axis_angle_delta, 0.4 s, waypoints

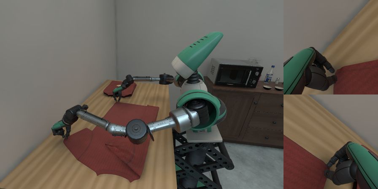R 633 -241 832, 0 0 -100, 100 -1 0, 0, tips 15 36 124, 16 57 126, 7 44 74, -10 40 66, -22 39 59. L 766 278 835, 2 4 -100, -99 15 -2, 0, tips 15 -36 124, 16 -57 125, 6 -44 74, -10 -40 66, -22 -39 59. Base. Camera 229 872 1434, 16 -89 -42, -98 -19 4

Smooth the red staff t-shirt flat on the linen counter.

right position: -0.2 0.0 0.1; gripper: 0.8; thumb: 0.0 -0.7 0.0; index: -0.1 0.7 0.0; middle: 0.0 0.0 0.0; ring: 0.0 0.0 0.0; little: 0.0 0.0 0.0
left position: -0.3 0.4 0.1; rotation: 0.40 -0.10 -0.91 14.5; gripper: 0.8; thumb: 0.0 0.6 0.0; index: -0.1 -0.7 0.0; middle: 0.0 0.0 0.0; ring: 0.0 0.0 0.0; little: 0.0 0.0 0.0
